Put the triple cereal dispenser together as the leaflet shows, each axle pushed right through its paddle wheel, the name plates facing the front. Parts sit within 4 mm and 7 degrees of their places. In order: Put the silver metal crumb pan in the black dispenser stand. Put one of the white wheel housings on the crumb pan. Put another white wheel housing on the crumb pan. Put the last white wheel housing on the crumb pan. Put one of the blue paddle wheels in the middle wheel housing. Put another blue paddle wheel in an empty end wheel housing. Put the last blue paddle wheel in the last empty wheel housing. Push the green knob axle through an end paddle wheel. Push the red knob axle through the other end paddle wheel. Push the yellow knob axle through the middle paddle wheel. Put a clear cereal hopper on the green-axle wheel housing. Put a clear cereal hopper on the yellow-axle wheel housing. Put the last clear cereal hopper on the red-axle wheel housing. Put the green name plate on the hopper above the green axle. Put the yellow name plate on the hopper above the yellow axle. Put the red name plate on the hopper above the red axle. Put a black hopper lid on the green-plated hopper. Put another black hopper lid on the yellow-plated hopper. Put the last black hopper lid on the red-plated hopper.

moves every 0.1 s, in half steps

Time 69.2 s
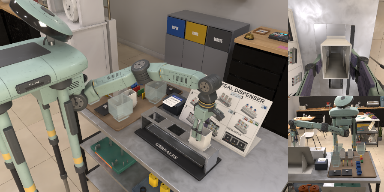C533 R566680450500600500427500432056e500636510

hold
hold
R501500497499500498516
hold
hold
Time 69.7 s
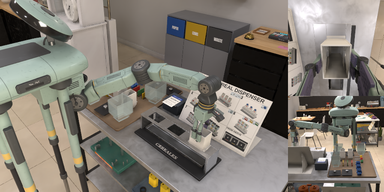C533 R566681450500600501427500432056e500636510

hold
hold
hold
hold
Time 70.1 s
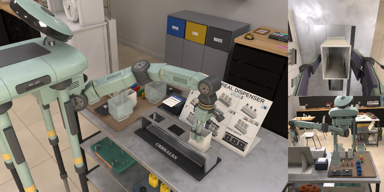C533 R566681450500600500427500432072e500636510

hold
hold
hold
R500474500
R499450503
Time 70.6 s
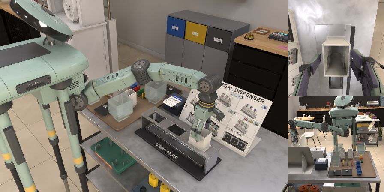C533 R566677450500600500427500432072e500635510

R491444511
R481454524500500500524
R465466546
R448480566
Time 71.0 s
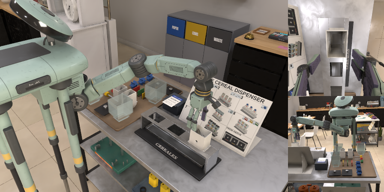C533 R560668457501600500427501432078e497630515

R437490581
R433496582e467502608
R433500584e464512605
R435504588499500503500
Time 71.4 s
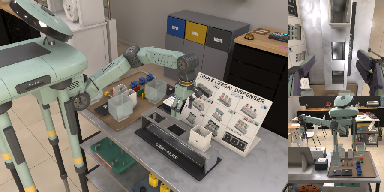C533 R546667475502600500427501432096e489628539

R432506586496500499500
R430508587495500497500
R433510584495500497500
R432512586492498496500
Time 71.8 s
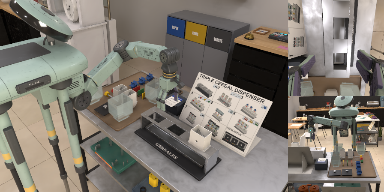C533 R531669493505600496427501432096e474629561

R433512584492498496500
R433512584494500496500
R433514584494500496500
R433516584492500496500
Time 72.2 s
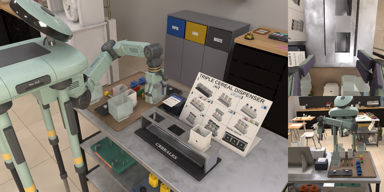C533 R516672511510599491427501431096e454636578

R434516586492500494500e389540559
R435516583494498494500e389540546
R433516582494498496500e391552539
R435518581492500496500
